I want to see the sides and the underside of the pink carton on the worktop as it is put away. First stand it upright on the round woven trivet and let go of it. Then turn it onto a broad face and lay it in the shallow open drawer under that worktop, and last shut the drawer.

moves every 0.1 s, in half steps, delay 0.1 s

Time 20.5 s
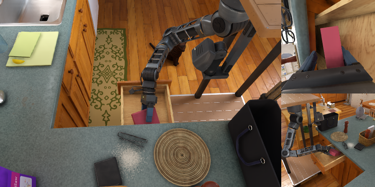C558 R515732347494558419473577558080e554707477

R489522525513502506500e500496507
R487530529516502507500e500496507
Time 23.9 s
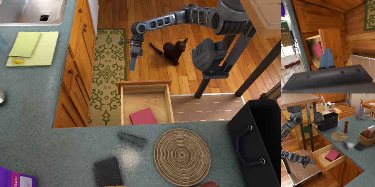C558 R493728420485564425494575566000e582692504

R503544470
R504518467
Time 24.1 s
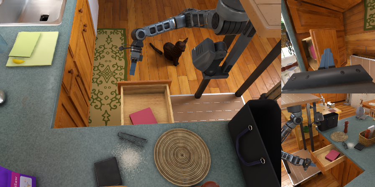C558 R493736417486565425495575566000e582695502

R504502479
hold
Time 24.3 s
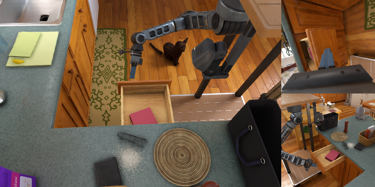C558 R493737415486565425495575566000e581696501

hold
R502496499
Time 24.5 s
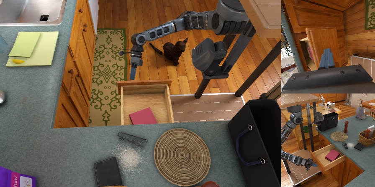C558 R494737414486565425495575566000e581696501

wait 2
R502496499
R501498497
hold
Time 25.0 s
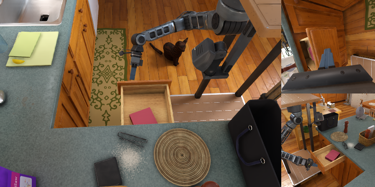C558 R494737413486565425495575566000e581696501

hold
hold
R505496481498502501500
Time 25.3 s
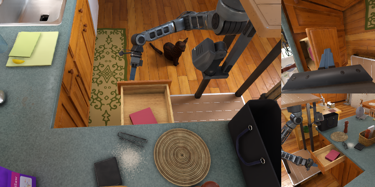C558 R494737413486565425495575566000e581696501

R506498459
R505498439498500501500
